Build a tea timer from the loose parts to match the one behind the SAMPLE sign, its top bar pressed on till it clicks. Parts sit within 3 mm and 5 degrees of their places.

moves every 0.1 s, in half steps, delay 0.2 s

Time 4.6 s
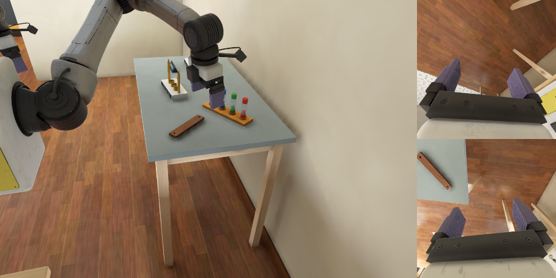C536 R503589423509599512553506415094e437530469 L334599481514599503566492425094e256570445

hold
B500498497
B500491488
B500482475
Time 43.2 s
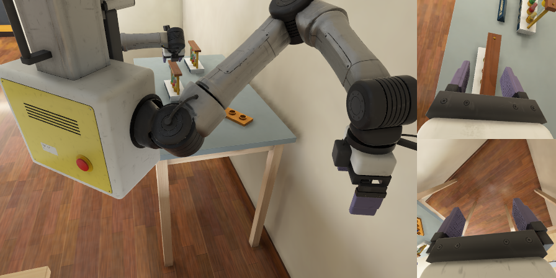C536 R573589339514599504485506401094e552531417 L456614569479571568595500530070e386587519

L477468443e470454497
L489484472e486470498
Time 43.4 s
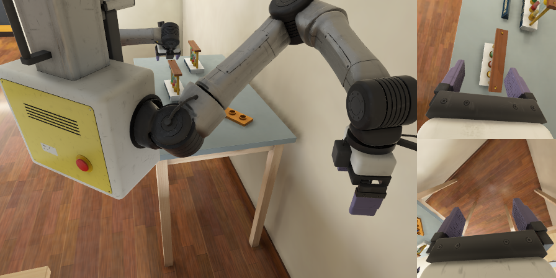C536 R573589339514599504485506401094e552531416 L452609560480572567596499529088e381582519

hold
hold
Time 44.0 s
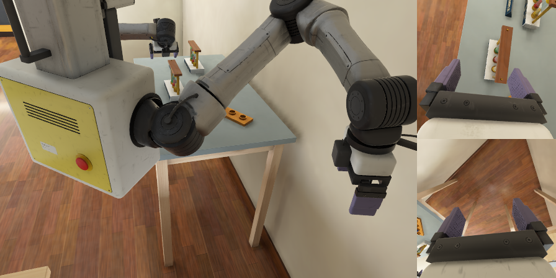C536 R573589339514599503485506401094e552530416 L451606557480573566595499530094e379578518

hold
hold
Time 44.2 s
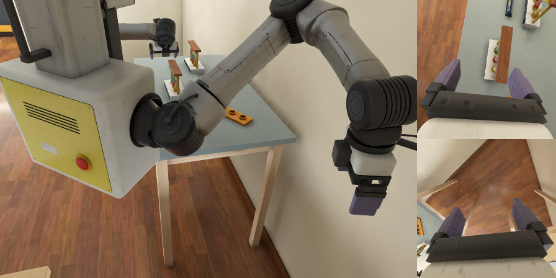C536 R573589339514599503485506401094e552530416 L451607556480573566595500530094e379578518

hold
hold
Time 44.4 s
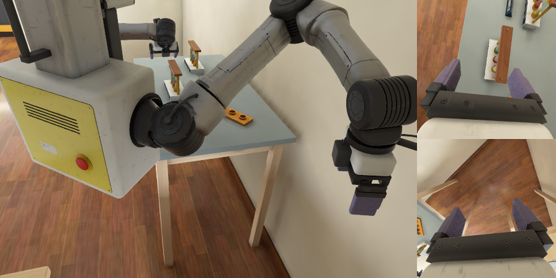C536 R573589339514599503485506401094e552530417 L451607557480573566595500530094e379578518

done
